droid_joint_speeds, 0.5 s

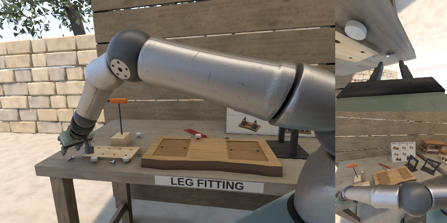R joints -44 68 -33 65 75 16 134, 776 363 46, 66 26 -70, -37 93 0, 45. Torso joints 509. Camera -85 379 355, 86 -45 -22, -47 -88 -4

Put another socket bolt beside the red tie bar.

[0.08, 0.13, 0.07, -0.15, 0.01, 0.01, -0.06, 0.59, 0.000]
